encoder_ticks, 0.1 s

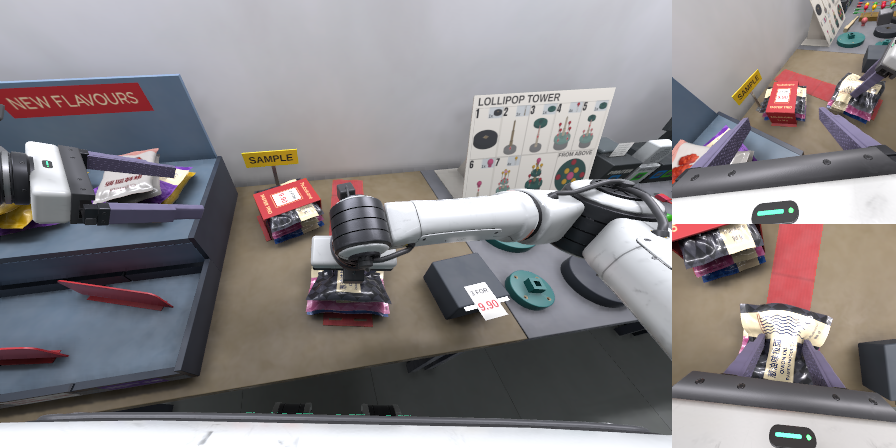R joints 77 19 -88 119 -122 97 98, 395 -24 842, 33 0 -94, 0 -100 0, 70. L joints 0 64 22 122 -85 70 -25, 464 296 1006, 58 -56 -59, -73 -68 -7, 128. Torso joints 314. Base. Camera 148 1 1280, 65 1 -76, 1 -100 0
2920,2259,1044,3405,665,3154,3163,70,2043,2774,2301,3431,1082,2849,1764,128,314,0,0,2048

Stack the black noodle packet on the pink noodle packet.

2916,2259,1036,3408,652,3152,3168,84,2043,2774,2302,3431,1082,2849,1764,128,315,0,0,2048
